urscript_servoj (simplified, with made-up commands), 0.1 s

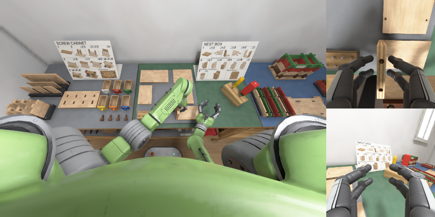R joints -19 -68 45 97 60 59 -4, 390 -293 198, 87 -50 0, -49 -85 17, 40, tips 18 -28 146, 18 28 146, -18 28 147, -18 -28 147. L joints -42 -12 77 34 139 120 -89, 410 -100 104, 1 -1 -100, 1 -100 1, 32, tips 19 24 146, 18 -24 146, -18 -24 146, -18 24 146. Torso joints 805. Base. Head 0 65. Camera 92 -2 789, 42 0 -91, 0 -100 0
right: servoj([-0.3238, -1.1800, 0.7829, 1.6884, 1.0558, 1.0293, -0.0776])
right: rq_move(175)
right: set_thumb([0.018, -0.028, 0.146])
right: set_index([0.018, 0.028, 0.146])
right: set_middle([-0.018, 0.028, 0.147])
right: set_ring([-0.018, -0.028, 0.147])
left: servoj([-0.7318, -0.2086, 1.3379, 0.5854, 2.4264, 2.1002, -1.5493])
left: rq_move(190)
left: set_thumb([0.019, 0.024, 0.146])
left: set_index([0.018, -0.024, 0.146])
left: set_middle([-0.018, -0.024, 0.146])
left: set_ring([-0.018, 0.024, 0.146])
set_torso([0.805])
set_base([0.000, 0.000, 0.0000])
set_head([-0.0006, 1.1355])

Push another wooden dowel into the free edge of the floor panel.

right: rq_move(174)
right: set_middle([-0.018, 0.028, 0.146])
right: set_ring([-0.018, -0.028, 0.146])
left: servoj([-0.7319, -0.2170, 1.3972, 0.5756, 2.3886, 2.1650, -1.5869])
left: set_index([0.018, -0.025, 0.146])
set_base([0.000, 0.000, -0.0001])
